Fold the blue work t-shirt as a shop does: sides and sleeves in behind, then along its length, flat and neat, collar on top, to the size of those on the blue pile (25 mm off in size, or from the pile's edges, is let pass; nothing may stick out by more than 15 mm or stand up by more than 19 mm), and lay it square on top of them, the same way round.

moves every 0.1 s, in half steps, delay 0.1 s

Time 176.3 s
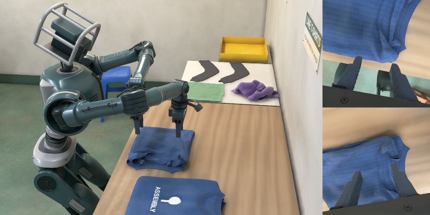C527 R518722625500600500481500402051e476652562 L473723634500600500481500402050e479656707

B513535500
B513535500
B512533499
B511529499
B510525499
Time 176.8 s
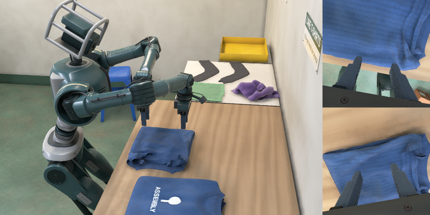C527 R524722643500600500481500402051e482652580 L480723652500600500481500402050e486656725

B508519500
B505513500
hold
hold
hold
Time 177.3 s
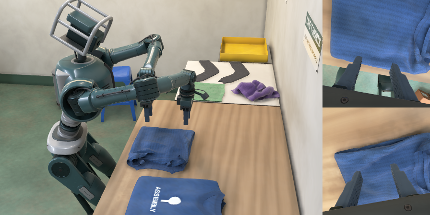C527 R527722650500600500481500402051e485652589 L482723660500600500481500402050e489657734

hold
hold
hold
hold
R501500514498500500500 L499500513498500500500
R500502529494500501500 L498502527494500501500
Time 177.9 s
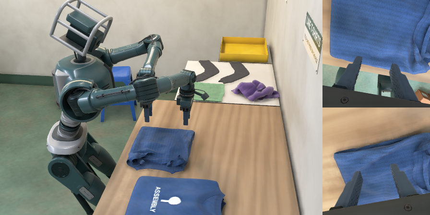C527 R526722650500600500481500402051e485652589 L482723659500600500481500402050e489656734

R499504541492500502500 L496504540492500502500
R499506543492500502500 L497504544492500502500
R500508545492500502500 L498506546490500502500
R500512549490500502500 L496510548490500502500
R501516551488500503500 L497516550490500502500
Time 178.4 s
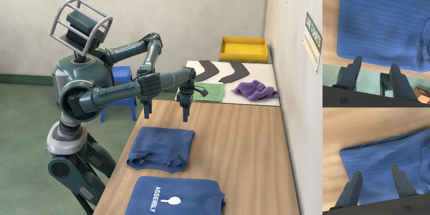C527 R526723659498600494481494402051e489653600 L482724668499600494481494402050e488658747

R500518549488500503500 L497518550488500503500
R502522547488500503500 L498520548488500503500
R502524545488498501500 L500522545488500503500
R503526540488498501500 L500524539488500503500
R504528536488500503500 L499526535488500503500
